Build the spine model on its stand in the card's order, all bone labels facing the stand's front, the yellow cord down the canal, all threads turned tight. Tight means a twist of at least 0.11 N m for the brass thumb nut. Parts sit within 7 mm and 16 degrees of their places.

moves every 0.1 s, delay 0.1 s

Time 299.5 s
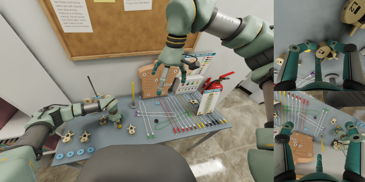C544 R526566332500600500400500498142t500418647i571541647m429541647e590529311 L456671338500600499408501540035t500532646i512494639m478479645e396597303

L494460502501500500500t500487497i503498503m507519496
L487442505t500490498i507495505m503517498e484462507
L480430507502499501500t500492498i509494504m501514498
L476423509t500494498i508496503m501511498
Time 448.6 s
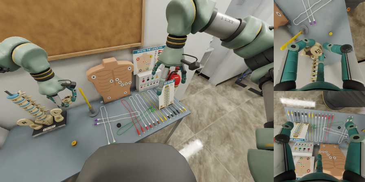C544 R527566333500600500400500498142t500418647i571541647m429541647e590529311 L409592323500600500545500410031t500519643i525493645m475493645e361534271

L474485501500475501500t500499500m517502494
L472484501501465502500t500501500i484501494m515502494
L473485501501456502500t500502501i485501495m514501495
L475486500501451502500t500503501i486500496m513500496
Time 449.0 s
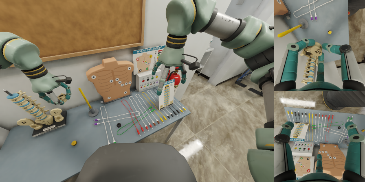C544 R527566333500600500400500498142t500418647i571541647m429541647e590529311 L402588323500600500562500422030t500517642i525493645m475493644e359534268

L478487500501448502500i485501495m514501495
L480488500501447502500t500501500m515501495
L482489500502447502500t500498499i483502494m516502494
L483489500502448502500t500497498i482503493m518503493
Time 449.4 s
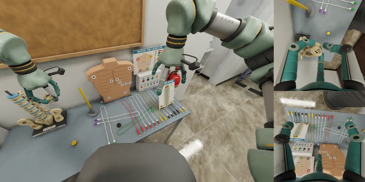C544 R527566333500600500400500498142t500418647i571541647m429541647e590529311 L394585324498600500594502466032t500519643i525493645m475493644e358535265

L484490500503448502500t500496498i481504492m519504493
L485491500503448502500t500498499
L486491500503447502500
L486492500503447502500i481503493m518503493
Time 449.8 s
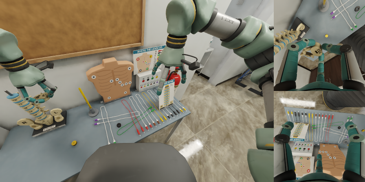C544 R527566333500600500400500498142t500418647i571541647m429541647e590529311 L389582324496600501597504522029t500516641i525494644m475494644e357536263

L486492500503447501500t500501501i482502494m517502494
L487492500503447501500
L487492500503447501500
L488492500504447501500t500501500i483501494m516501494
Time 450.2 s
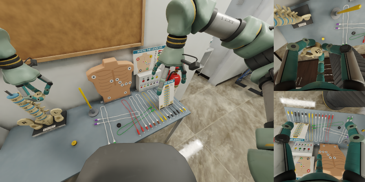C544 R527566333500600500400500498142t500418647i571541647m429541647e590529311 L384580325494600501569503572029t500517641i525494645m475494644e356537263

L488492499504448501500t500501500i484501494m515501495
L487492499504448501500t500502501i485500495m514500496
L487493499504447501500t500501500i484501494m515501495
L488493500504447501500t500499500i482502494m517502494
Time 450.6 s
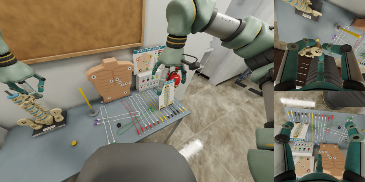C544 R527566333500600500400500498142t500418647i571541647m429541647e590529311 L380578325493600501519500598030t500518642i525494645m475494644e356538262

L488493500505447501500e501499502
L488492500505448501500t500498499i481503493m518503493
L488492499505448501500i482502494m517502494
L488492499505447501500t500501500i483502494m516501494
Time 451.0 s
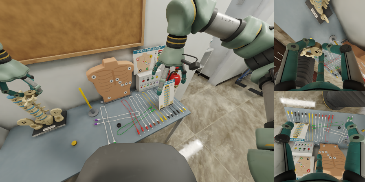C544 R527566333500600500400500498142t500418647i571541647m429541647e590529311 L375576325491600501462495592029t500517642i525493645m475494644e356538262

L488493500505447501500i484501495m515501495
L488493500506447501500t500502501e501498502
L487493500506448500500t500500501i483502494m517502494e501497501
L487492500506448500500t500499500i482503493e501495499
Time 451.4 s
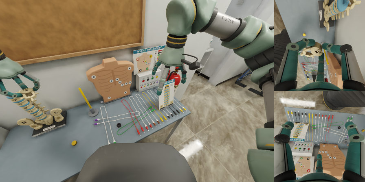C544 R527566333500600500400500498142t500418647i571541647m429541647e590529311 L371574326490599502418491556030t500518642i525493645m475493644e356539261

L487492499506448500500i482502493e501495500
L487492499506447500500t500500499i483502494m516501495e501494499
L487492500506447500500t500501500i485501495m515501495e501495499
L486493500507447500500t500502501m514500496e501495500
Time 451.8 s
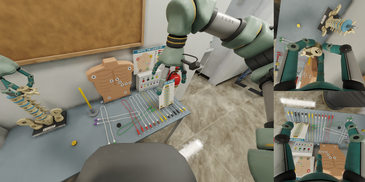C544 R527566333500600500400500498142t500418647i571541647m429541647e590529311 L367572326489599502401489502030t500517642i525493645m475493644e356537260

L486492500507447500500t500500501i483502494m516502494e502494502
L486492500507448500500t500499500i482502494m517502494e502494501
L485491500506448500500i483502494e502495501
L485491500506448499500t500500499i484501495m515501495e503492502
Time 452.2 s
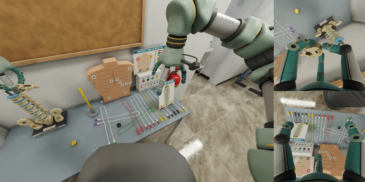C544 R527566333500600500400500498142t500418647i571541647m429541647e590529311 L362570326488599503416491447030t500518642i525493645m475493644e356536259

L484491500507447499500t500502500i485501495m514500495
L483491500507447499500t500502501i486500496m514500496
L481491500507448499500t500500501i484501494m516501494e502495503
L479490500506448499500t500497499i481503493m519504493
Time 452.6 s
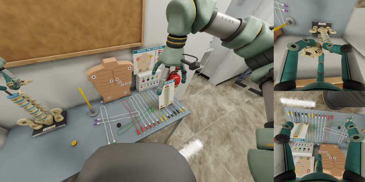C544 R527566333500600500400500498142t500418647i571541647m429541647e590529311 L356568327488599503458497409031t500519642i525493645m475493645e356534259

L477489500506450499500
L475488500506451500500t500499499i483502494m517502494e504493505
L472487500506458500500t500502501i484501495m515501495e505490507
L468486501505465500500t500503501i485501495m514500495e506490509
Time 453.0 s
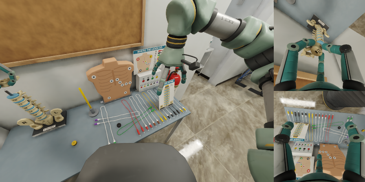C544 R527567333500600500400500498142t500418647i571541647m429541647e590529311 L349566327488599502513504401029t500516641i525493645m475494644e357533260

L474488500503477500500i486501495m513500496
L484492499502487500500
Lt500499500i483502494m516502495
Lt500497499i481503493m518503493
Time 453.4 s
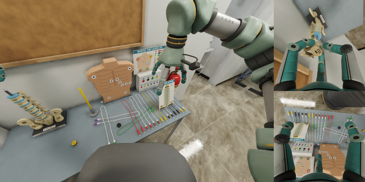C544 R527566333500600500400500498142t500418647i571541647m429541647e591529311 L340562328488599502543507410031t500519642i525493645m475493644e358530262

Lm519503493
Li482503493m518503493
Lt500501500i483502494m516502494
Lt500502501i485501495m515501495
L502498500t500503501m514500495
hold
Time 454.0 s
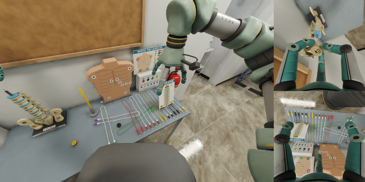C544 R527566333500600500400500498142t500418647i571541647m429541647e591529311 L340562328487599503544508411030t500518642i525493645m475493644e358530261

Lt500501500m514501495
L502498499t500498499i483502494m517502494
Lt500496498i481504492m519504492
Lt500496498i480504491m520504492
Li480504492
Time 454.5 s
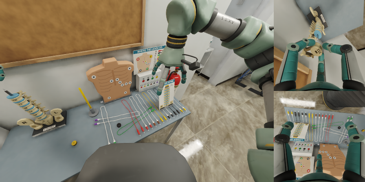C544 R527566333500600500400500498142t500418647i571541647m429541647e590529311 L340562328487599503544508411030t500517641i525493645m475493644e358530262

Lt500499500i481503493m519503493
Lt500501501m518503493
L501502499501499500500i482502494m518502494
L499513499504498500500t500502501i483501494m517502494
L498523499506497500500t500502501i484501495m516501495
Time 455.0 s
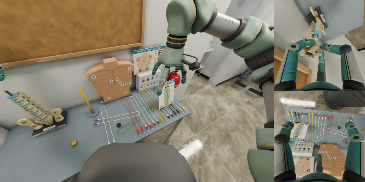C544 R527566333500600500400500498142t500418647i571541647m429541647e590529311 L340563328487599503544508411029t500516641i525494644m475494644e358530262

L498528499t500502501m515501495
L499528499i485501495
L500524499
L501521499t500501500
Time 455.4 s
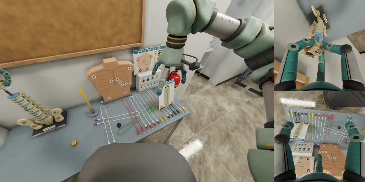C544 R527566333500600500400500498142t500418647i571541647m429541647e591529312 L339572329487599507546512412030t500518642i525494645m475494644e355537259

L502520499
L502522498i484501495
L501524498t500498499i482502493m517502494
L501522498501500500500t500497499i481503493m518503493
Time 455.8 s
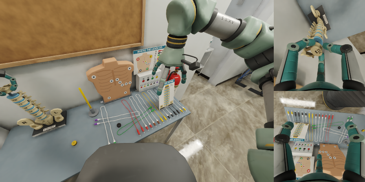C544 R527567333500600500400500498142t500418647i571541647m429541647e590529311 L339579329487599507546513412031t500519642i525494645m475494644e354541257

L501514498t500497499i480503492m519503493
Li481503492
Lt500501500i482502493m517502494
L501499499t500502501i484501495m516501495
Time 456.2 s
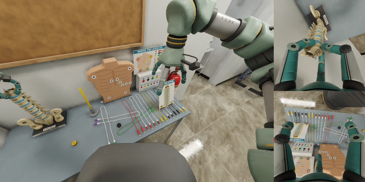C544 R527566333500600500400500498142t500418647i571541647m429541647e591529311 L339584329487599508546513412028t500516641i525494644m475494644e353545256

L501499499t500503501i485500495m515500495
Lm515501495
Lt500501500i485502495m515502495
Lt500506503i490499498m509499498
Lt500523509i506490505m494490505
Lt500546509i528479507m472479507
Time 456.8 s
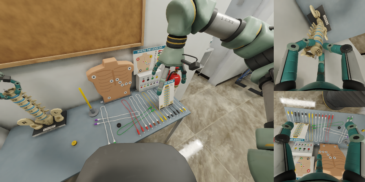C544 R527566333500600500400500498142t500418647i571541647m429541647e590529312 L339584329487599508546513412031t500519643i525494644m475494644e353545256

Lt500550503i537472505m463472505
Lt500540496i534476499m465476499
Li524483495m477484495
Lt500510497i513491495m487491495
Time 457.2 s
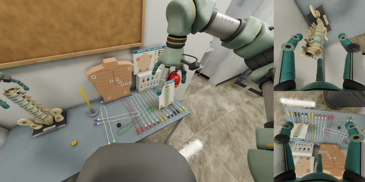C544 R527567333500600500400500498142t500418647i571541647m429541647e590529311 L339584329487599508546513412121t500572650i558468651m442468651e353545256

Lt500503499
Lt500502500
Lt500498500i499501500m502501500
L502487499t500487500i491505500m510506500
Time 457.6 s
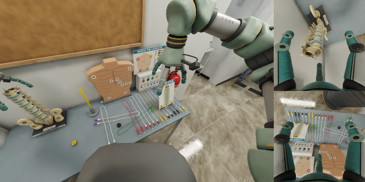C544 R527566333500600500400500498142t500418647i571541647m429541647e590529312 L339584329487599508546513412142t500582647i571459647m430459647e353545256

L503473500t500488499i490506500m511506500
L518459508500501500500t500490499i491505499m509505499
L537455518499502500500t500494499i491505499m509505499
L559466521498507500500t500495500i490506500m510506500
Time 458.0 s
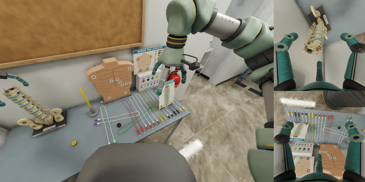C544 R527566333500600500400500498142t500418647i571541647m429541647e591529311 L340579329487599508546513412123t500569647i560465647m441466647e354542257

L574484516497511499500t500495500i490506500m511506500
L582505505497517499500t500494500i489506500m511507500e507496516
L583520495496522498500t500493500i490506500m511506500
L581529487496527498500t500492500i490506500m511506499
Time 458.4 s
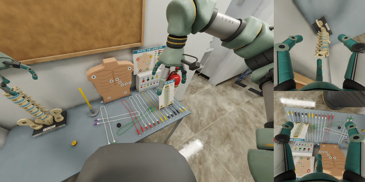C544 R527567333500600500400500498142t500418647i571541647m429541647e590529311 L360571335488599507537511408100t500563647i549472647m452472646e357536265

L579535483495531497500t500491500i490506496m511506494
L577540483495535497500t500491500i490506493m510506491
L575545484494537497500t500491500i489506489m511507488
L573549487495540496500t500490497i490506489m504502494
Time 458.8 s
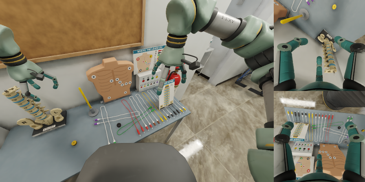C544 R527566333500600500400500498142t500418647i571541647m429541647e590529312 L385581331491600505507506400072t500552647i536479643m466480641e358539268

L571553490495541496500t500488493i496502494m503502495e512517531
L569556492496542496500t500488490i497502497m502501498e515517534
L567558494497542496500t500488489
L566560495498541497500t500491497i495503497m504503498
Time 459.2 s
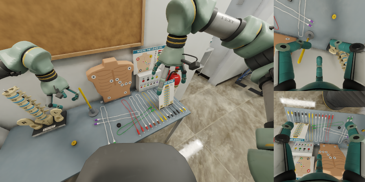C544 R527566333500600500400500499142t500418647i571541647m429541647e590529311 L407598328496600502465500406051t500538640i528484634m472484633e361545276

L565561496498540497500t500504503i499500499m501501499
L564562497499538498500t500502501
L562563498499535498500t500499496
L561564499500531498500t500495496i496503498m505502498
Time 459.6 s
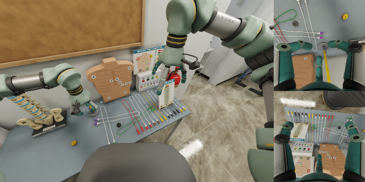C544 R527566333500600500400500498142t500418647i571541647m429541647e590529311 L427617327499600500428499431046t500535638i525485632m475486632e369552290

L560565500500527499500t500500499i500500501m500499501
L558563501500522499500t500499498i498502499m502501499e547538539
L555561501500516499500i502499501m497499501
L549554501500511499500
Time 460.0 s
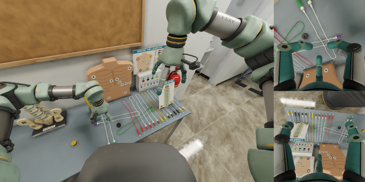C544 R527566333500600500400500498142t500418647i571541647m429541647e590529311 L446638327499600500410499457042t500532634i524486632m476486632e382564303

L542548501m498499501
L529533500501503500500
L516518500
hold
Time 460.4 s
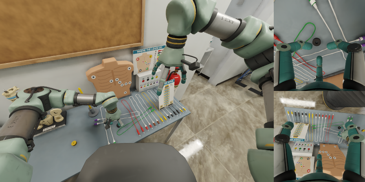C544 R527567332500600500400500498142t500418647i571541647m429541647e590529311 L460654328500600499406500466043t500530632i525486632m474485632e395575311

hold
hold
hold
L500499499
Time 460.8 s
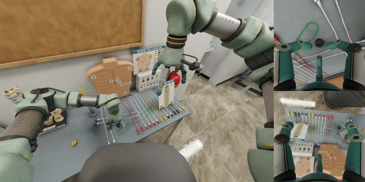C544 R527566332500600500400500498142t500418647i571541647m429541647e590529311 L462656328500600500406500466043t500530632i525486632m474485633e397576311

hold
L499500499
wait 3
L500512500
L501524501
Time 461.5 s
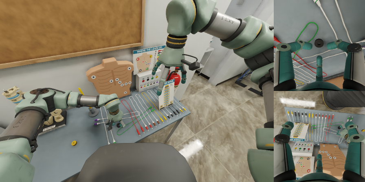C544 R527566333500600500400500498142t500418647i571541647m429541647e590529311 L461657328500600500406500466043t500530632i525486632m474485633e396577311

L501531500
L501527500
L500518500
hold
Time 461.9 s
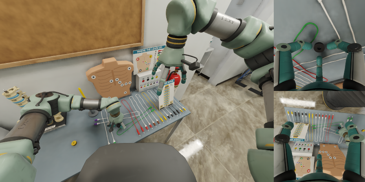C544 R527567333500600500400500498142t500418647i571541647m429541647e590529311 L461665329500600500406500466043t500530632i525486632m474485633e398582310

hold
Li501499501
hold
Li501498502
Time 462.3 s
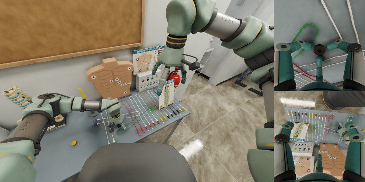C544 R527566333500600500400500498142t500418647i571541647m429541647e590529312 L462667329500600500406500466043t500530632i525486631m474485633e398583310

Lt500494500i494503501m504502500
Li492504501
Li498501501m504502500
Lt500497500i503497501m504502500
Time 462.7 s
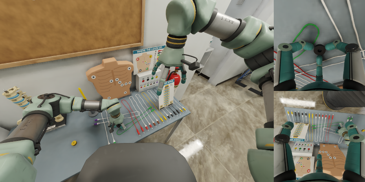C544 R527567333500600500400500498142t500418647i571541647m429541647e590529312 L462667329500600500406500466034t500525632i522488631m477487632e398583310

R499499499 Lt500497500m504502500
Lm504502500
Lt500502500i500499502m500501500
L500500498t500496498i492504498m507505496
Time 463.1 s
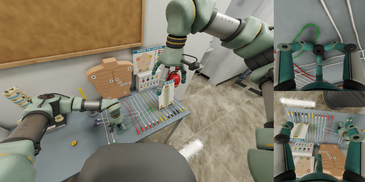C544 R526567333500600500400500498142t500418647i571541647m429541647e590529311 L462667329500600500406500466031t500522632i523487631m481489632e398583310

Lt500490494i485508493m514509490
Lt500485491i481511488m519510486
Lt500487492i482510489
Lt500487493i483510490m517509488
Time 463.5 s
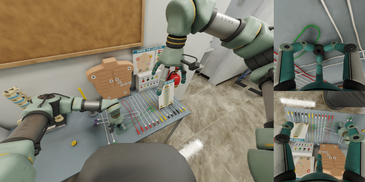C544 R526567333500600500400500498142t500418647i571541647m429541647e590529311 L462667329500600500406500466026t500521631i520489630m484491631e398584310

L498492499m516509489
L496480499t500488494i484509491m515509490
L486463500t500489494i485509492m514508491e484473499
L471449500t500491495i487508493m513507492e470462492
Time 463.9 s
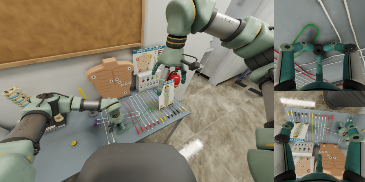C544 R526567333500600500400500498142t500418647i571541647m429541647e590529311 L461664329500600500406500466025t500520632i520488631m483491631e398583310

L456440499t500492496i489507494m511506493e458455483
L446437499t500493497i490506495m510505495e451453474
L442435499t500494497i492505496m508504495e451454468
L440436499t500495497m507504496e453454464
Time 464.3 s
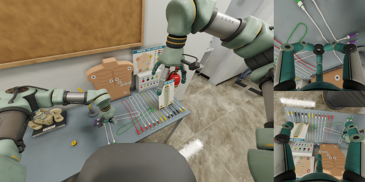C544 R526566332500600500400500498142t500418647i571541647m429541647e590529311 L448646329500600500406500466025t500520632i520489632m484491632e386570306

L441436499t500496498i493503497
L441436499500497500500i494503497m505503497
L441436499500492500500t500497498i495502497
L440436500500484500500m504503497
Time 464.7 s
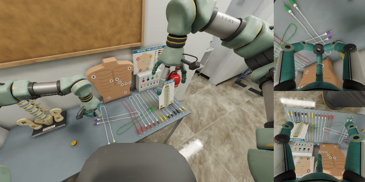C544 R527566333500600500400500499142t500418647i571541647m429541647e590529311 L429626329500600501407501464025t500520632i520489632m484491632e372555293

L440437500500475500500i496502498m504502498
L439437500499466500500t500497499
L438439499499459500500
L437441499499453501500m505503497
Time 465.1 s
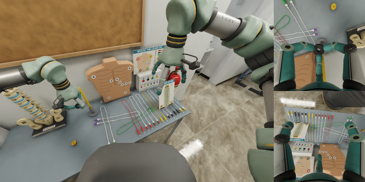C544 R527566333500600500400500498142t500418647i571541647m429541647e590529311 L410606330501600501420501441025t500520632i520489632m483490632e362547279

L435444499500450501500
L434447499500447501500m504503498
L432450499500447501500e494484479
L430453499500447500500
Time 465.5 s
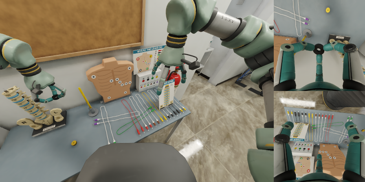C544 R527566333500600500400500498142t500418647i571541647m429541647e590529311 L389589330500600501462501407025t500520632i520489632m483490632e357543268

L427456500500449501500
L424461500500453501500t500498499
L422466500499459501500
L420473499499466501500m503503498
